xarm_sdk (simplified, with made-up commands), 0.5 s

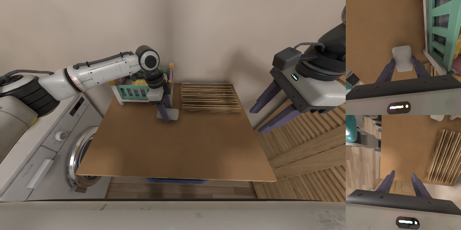R 351 -265 180, 5 0 -100, 100 -3 5, 60. L 489 24 42, -3 -21 -98, 99 -15 0, 59. Base. Head 0 52. Camera 145 0 465, 62 0 -79, 0 -100 0
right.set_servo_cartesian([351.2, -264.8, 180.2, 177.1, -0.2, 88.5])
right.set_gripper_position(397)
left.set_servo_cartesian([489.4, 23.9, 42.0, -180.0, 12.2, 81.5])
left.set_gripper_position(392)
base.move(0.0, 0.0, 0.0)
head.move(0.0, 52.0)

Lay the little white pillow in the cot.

left.set_servo_cartesian([490.5, 38.5, 101.3, -179.8, 12.2, 88.8])
left.set_gripper_position(330)
